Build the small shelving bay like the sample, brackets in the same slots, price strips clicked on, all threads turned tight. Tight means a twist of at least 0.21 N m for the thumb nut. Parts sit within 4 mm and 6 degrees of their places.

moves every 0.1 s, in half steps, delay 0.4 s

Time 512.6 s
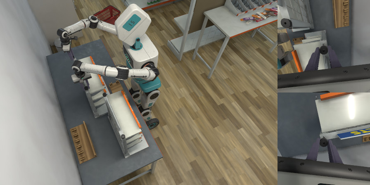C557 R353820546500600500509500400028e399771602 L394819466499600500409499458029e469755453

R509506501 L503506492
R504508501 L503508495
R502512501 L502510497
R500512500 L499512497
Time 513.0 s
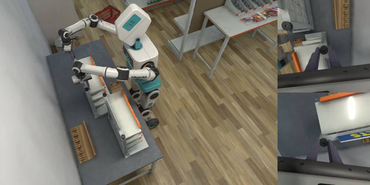C557 R355820546500600500509500400028e400770604 L395820464499600500410499457029e470756451

R500510500 L500510500
L500506500
hold
hold
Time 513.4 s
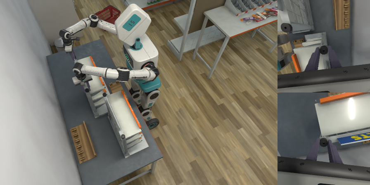C557 R356822547500600500509500400028e400771606 L396822463499600500410499457029e470756450

R500504500500546500500 L500502500501548498500
R500504500500594500500 L500502500501596498500
R500504500500612500500 L500502500501612498500
R500504500500612500500e506486499 L500502500501612498500
R500504500500612500500 L500502500501612498500
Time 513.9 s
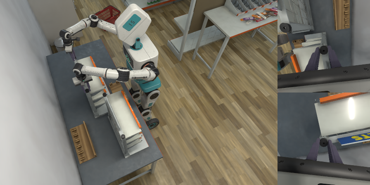C557 R356823547500600500509500400028e399771606 L396823463499600500410499457029e470757450

R500502500500614500500 L500502500498612499500
R500502500501612498500 L500502500498612499500
R500502500500612500500e507486497 L500502500501612498500e496512495
R500502500500612500500 L500502500501610498500
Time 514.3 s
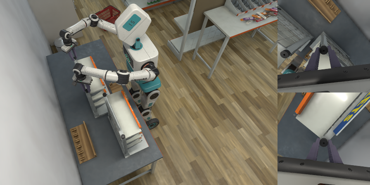C557 R356823547500600500438500422028e400769606 L396823463499600500406499533029e469760447

R500502500501612498500 L500502500498612499500
R499502502501612498500 L500502500500612500500
R500502500500612500500e508484496 L500502500501612498500
R500502500500612500500 L500502500498612499500
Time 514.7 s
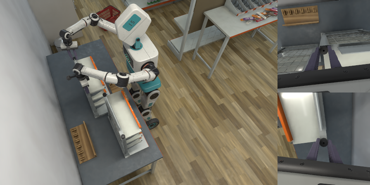C557 R356823547500600500400500495028e401767606 L396823463499600500462500593029e469763445

R499502502500610500500 L500502500500612500500
R499502502500610500500 L500502500501612498500
R499502502501612498500e510482492 L500502500500612500500e497506498
R500502500501612498500 L500502500500612500500
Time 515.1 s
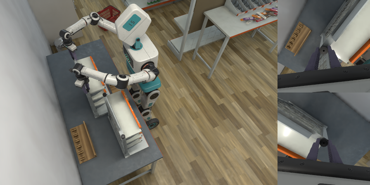C557 R356823547500600500431500572028e403764605 L396823463500600500545500590029e468767444

R500502500502612501500e502496497 L500502500499612497500
R500502500503612499500 L500502500499612497500
R499502502501612498500e497504498 L500502500501612498500
R500502500501610498500 L501500498501612498500
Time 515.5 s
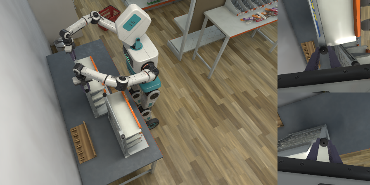C557 R356823547500600499508501600028e404761605 L396823463499600500597501525029e467769442

R500502500501610498500 L500500500498612499500
R500502500501612498500 L500500500500612500500
R500502500501604498510 L498500499500604500510
R500502500501564498509 L500500500500564500508
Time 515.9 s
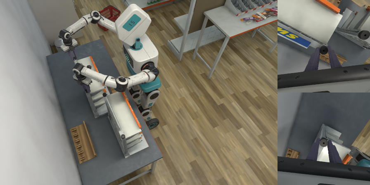C557 R356823547500600499580501560028e405760604 L396823463499600500583500444029e466771442

R499502502501524498500 L500500500500522500500
hold
L497500501500500500500
R501500498500498500500
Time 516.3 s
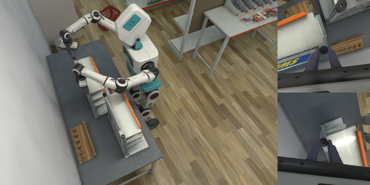C557 R356823547500600499598500482028e406758603 L396823463500600500515500401029e466774441

L500500500
R500498500
hold
hold
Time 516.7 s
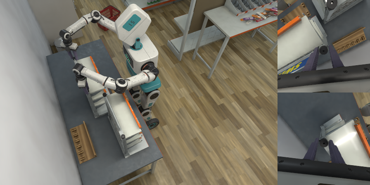C557 R356823547500600500596500472037e406758603 L396823463500600500505500400037e465774441

hold
R500500500500452500500 L500500500500452500500e503490502
R500500500500404500500 L500500500500404500500
R500502500500388500500 L501500503500388500500
R500502500502388501500 L500502500500388500500
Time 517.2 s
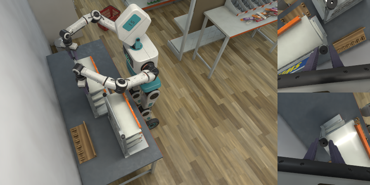C557 R356823547500600500596500473037e406758603 L396823463500600500505500400037e465774441

R500500500502386501500 L500500500500388500500
R500500500500386500500 L500500500502388501500
R500500500500388500500e495510504 L500500500502386501500e505484503
R500500500500388500500 L500500500500386500500
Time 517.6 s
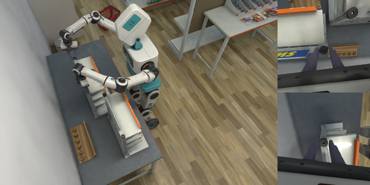C557 R356823547500600500596500529037e405760604 L396823463500600500558500419037e466772442

R501500498500386500500 L500500500500388500500
R499502502500386500500 L500500500500388500500
R499500502500386500500 L500500500500386500500
R500500500500386500500e496508502 L499500502502386501500
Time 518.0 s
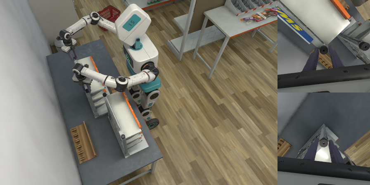C557 R356823547500600500541500591037e403764605 L396823463500600500600500491037e467770442

R500500500500386500500 L500500500502388501500
R501500498500388500500 L500500500500388500500e507482507
R500500500500388500500 L500500500500388500500
R500500500500386500500 L500500500500388500500
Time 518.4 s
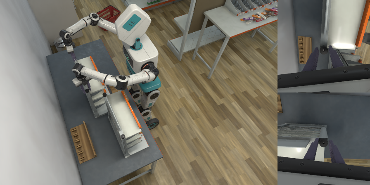C557 R356823547500600500467500594037e401767606 L396823463500600500579500561037e467768443

R500500500500386500500 L500500500500386500500
R500502500500386500500e497506501 L500500500500386500500
R500500500500386500500 L500500500500388500500
R500500500500388500500 L500500500500388500500
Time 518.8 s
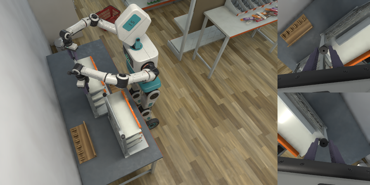C557 R356823547500600500404500526037e400769606 L396823463500600500495500600037e468765444

R500500500500388500500 L500500500500386500500e504480515
R500500500502386501500 L500500500500386500500
R500500500502386501500 L500500500500388500500
R500500500500386500500 L500500500500388500500
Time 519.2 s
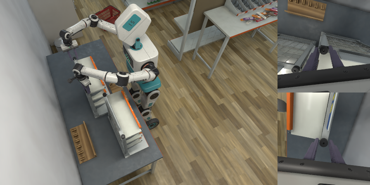C557 R356823547500600500418500443037e399771607 L396823463500600500421500561037e469762446

R500502500500388500500e497504501 L500500500500388500500
R500500500500396500463 L500500500500396500463
R500500500500434500500 L500500500500434500500
R500500500500476500500 L500500500
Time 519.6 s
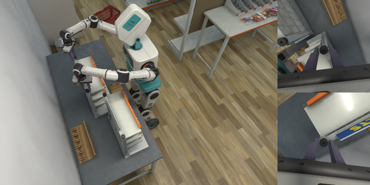C557 R356823547500600500489500401037e398774606 L396823463500600500402500480037e470758449

hold
R500500500 L500500500500500500500
hold
hold
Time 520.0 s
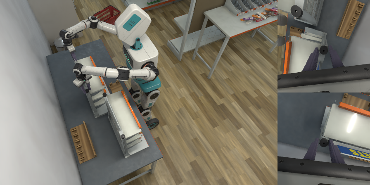C557 R356823547500600499556500417037e398775607 L396823463500600500439500421037e470755451

hold
R500500500500548500500 L500500500500548500500
R500500500500596500500 L500500500500596500500
R500500500500612500500 L500500500500610500500
R500500500500612500500e504486498 L500500500500612500500
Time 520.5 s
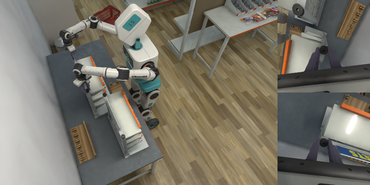C557 R356823547500600499558500418028e398775607 L396823463500600500440500420028e470755451

R500500500500614500500 L500500500500612500500
R500500500501614498500 L500500500500612500500e497512491
R500500500501612498500 L500500500501612498500
R500500500501612498500 L500500500501612498500
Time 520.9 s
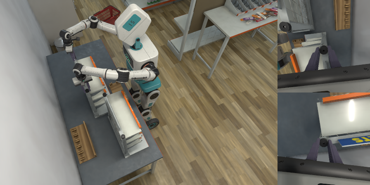C557 R356823547500600499505499400028e398774607 L396823463500600500406500465028e470758449

R500500500501614498500e505486496 L500500500501612498500
R502500501501614498500 L500500500501614498500
R502500501501614498500 L502500501501614498500
R500500500501614498500 L500500500500612500500
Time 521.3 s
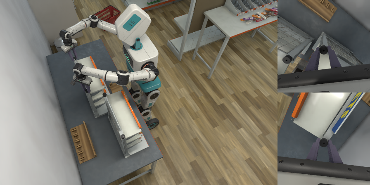C557 R356823547500600499428499431028e399772607 L396823463499600500412500547028e469761446

R500500500501614498500 L500498500500612500500e497508498
R500500500500614500500e508484496 L500498500500612500500
R500500500500612500500 L499498502500612500500
R500500500500612500500 L500498500501612498500
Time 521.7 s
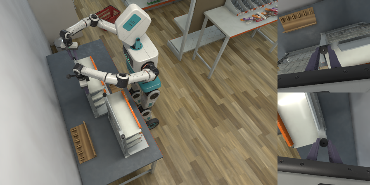C557 R356823547499600499401499510028e400770607 L396823463499600500479500598028e468765444

R500498500500614500500 L500498500501612498500
R500498500500614500500 L502498501500614500500
R500498500500614500500e507482493 L502498501500614500500
R500498500501612498500 L500498500499612497500
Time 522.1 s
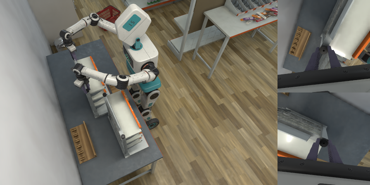C557 R356823547500600500443500582028e401767606 L396823463499600500559501581028e468767443

R499498502501612498500 L500498500499612497500
R501498503500614500500 L502498501501612498500e497504501
R502498501500614500500 L502498501501612498500
R500498500501614498500 L502498501498612499500
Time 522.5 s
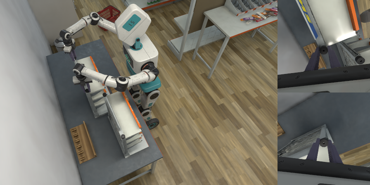C557 R356823547500600500525501597028e403764606 L396823463499600500600501508028e467770442

R500498500501614498500e511480488 L502498501498614499500
R502498501501604498510 L500498500500606500510
R502498501501564498509 L501498498500564500509
R500498500500524500500 L503498499498522499500
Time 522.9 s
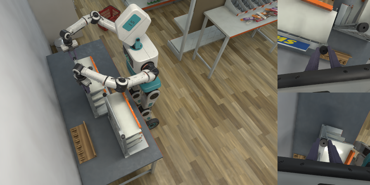C557 R356823547499600499590501544028e404761605 L396823463499600500572501430028e466772441

L502498501
hold
hold
hold
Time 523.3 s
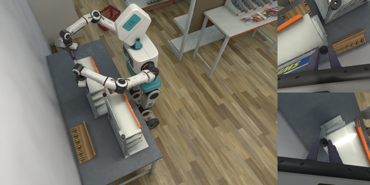C557 R356824547500600500597500476028e406758603 L396823463499600500509500400028e466774441

hold
hold
hold
hold
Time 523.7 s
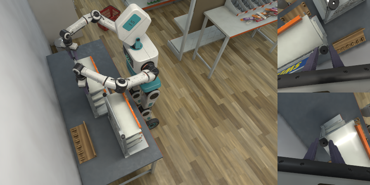C557 R356823547499600500596500473037e406758604 L396823463500600499508500400038e466774441

R500500500500452500500 L500500500500454500500
R500500500500404500500 L500500500502406501500
R500502500501388498500 L500500500502388501500
R500500500500386500500 L500500500500388500500e504486505
R502500501500386500500 L498500499500388500500
R501500503500388500500e495510504 L500498500502388501500
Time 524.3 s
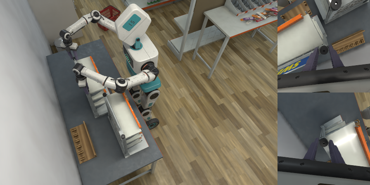C557 R356823547500600500598500478037e406759604 L396823463500600499512500401037e466774441

R500500500500388500500 L500500500502388501500
R499500497499386502500 L500502500500388500500
R500502500499386502500 L500500500500388500500
R499500502502386501500 L500500500500388500500
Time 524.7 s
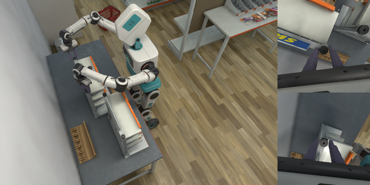C557 R356823547500600500574500567037e403763605 L396823463500600499588500452037e466771442

R500498500502386501500 L500500500502388501500e504484505
R501500498500386500500 L500500500502388501500
R500502500500388500500e496508502 L500498500500388500500
R499502502500388500500 L500500500500388500500
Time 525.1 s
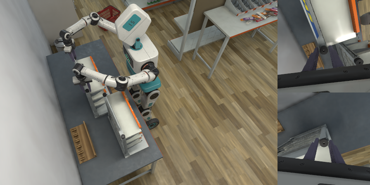C557 R356823547500600499497501600037e402766606 L396823463500600499594500534037e467769442

R500500500500386500500 L500500500500386500500
R500500500500386500500 L500500500500388500500
R500500500500388500500 L500500500500388500500
R500500500500388500500e497506498 L500500500500388500500e506480509
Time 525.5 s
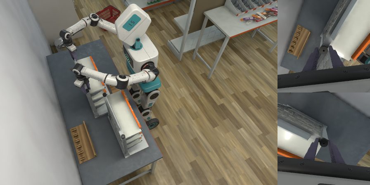C557 R356823547500600500422500563037e401768606 L396823463500600500536500593037e468766444

R500500500500386500500 L500500500500388500500
R500500500500386500500 L502500501500388500500
R500502500502386501500 L499500502500388500500
R500500500502386501500 L500500500500388500500
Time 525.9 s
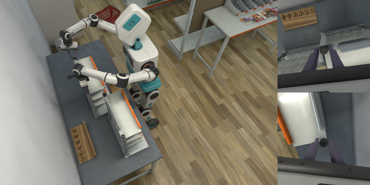C557 R356823547500600500402500482037e399771607 L396823463500600500453500588037e468764445

R500500500501386498500e499504497 L500500500500388500500
R500500500500388500500 L500500500500388500500
R501498498500388500500 L500500500500388500500e504480519
R500500500500394500463 L500500500500396500463
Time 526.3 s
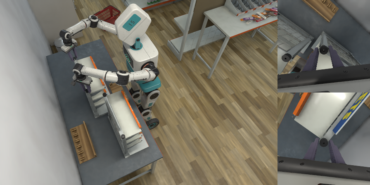C557 R356823547499600500450499414037e399773607 L396823463500600500403500523037e469760447

R500500500500434500500 L500500500500434500500
R500500500502478501500
R500500500
R500500500500500500500
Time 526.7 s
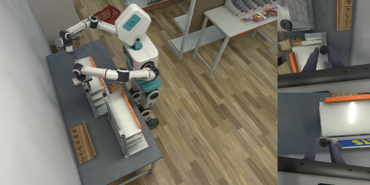C557 R356823547500600500533500405037e398774607 L396823463500600500419500442037e470757450

hold
hold
hold
R500500500500548500500 L500500500500546500500
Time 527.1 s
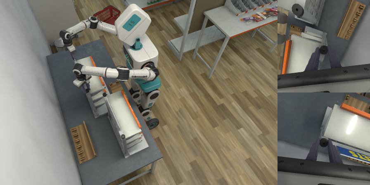C557 R356823547500600500559500419029e398775606 L396823463500600500439500421029e470755451

R500500500500596500500 L500500500500594500500
R500500500500612500500e504486501 L500500500500612500500
R500500500500612500500 L500500500500612500500
R500500500500614500500 L500500500500612500500
R499500502501614498500 L500500500500612500500
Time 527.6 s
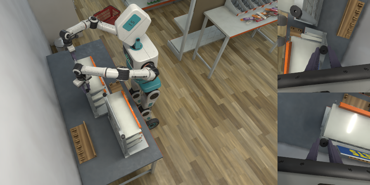C557 R356823547500600500546500411029e398775607 L396823463500600500428500430029e470756451

R499500502501614498500 L500500500500612500500
R500500500503614499500e507486497 L500500500501612498500
R500500500503614499500 L500500500501612498500
R500500500501612498500 L500500500500612500500e499508494
